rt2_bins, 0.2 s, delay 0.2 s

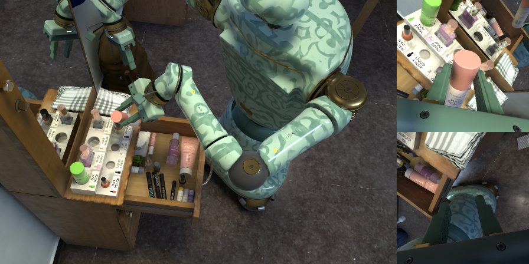R 408 -346 256, 1 41 -91, -7 -91 -41, 36. L 564 -145 318, 62 -38 -68, -25 -92 29, 33. Base. Camera 801 358 1133, -39 -35 -85, -75 65 8

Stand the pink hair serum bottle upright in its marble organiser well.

0 128 128 128 128 128 128 171 141 117 128 133 103 111 191 128 128 128
